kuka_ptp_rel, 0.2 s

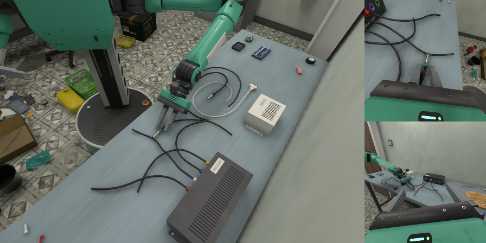R joints 34 26 -14 123 -94 61 -32, 540 -69 244, 30 95 -7, 94 -28 20, 110. L joints 103 82 -123 123 -102 23 3, 540 322 20, 57 -49 -65, -65 -76 -1, 23. Torso joints 508. Camera 963 318 602, -59 10 -80, 13 99 3

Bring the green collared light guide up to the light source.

L: PTP_REL {A1 -0.23, A2 0.08, A3 -0.02, A4 0.08, A5 -0.76, A6 -0.51, A7 0.32}
L: GRIP(0.0)
